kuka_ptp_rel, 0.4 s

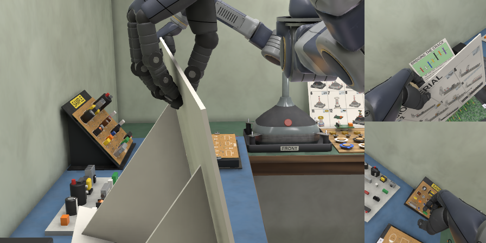R joints 57 81 -55 78 72 -85 -1, 579 -347 326, 0 -1 -100, 97 24 0, 13, tips 15 27 125, 15 66 126, 6 44 75, -10 40 66, -21 39 60. L joints 104 100 -39 35 84 -110 -45, 170 716 442, -3 -10 -99, -97 -24 6, 0, tips 15 -40 123, 21 -52 124, 8 -50 124, -13 -48 121, -28 -50 109. Torso joints 608. Base. Camera 7 1209 531, 30 -93 -22, -95 -30 -3

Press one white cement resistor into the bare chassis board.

R: PTP_REL {A1 -0.36, A2 0.44, A3 0.22, A4 -0.40, A5 0.09, A6 -0.27, A7 0.07}
R: GRIP(12.4)
L: PTP_REL {A1 -0.46, A2 0.65, A3 -0.06, A4 -1.09, A5 -0.12, A6 -0.07, A7 -0.32}
L: SET_index({index_x -0.1, index_y -0.2, index_z 1.5})
L: SET_middle({middle_x -0.4, middle_y 0.7, middle_z -1.0})
L: SET_ring({ring_x -0.1, ring_y -1.0, ring_z 1.1})
SET_torso({t1 -11.3})
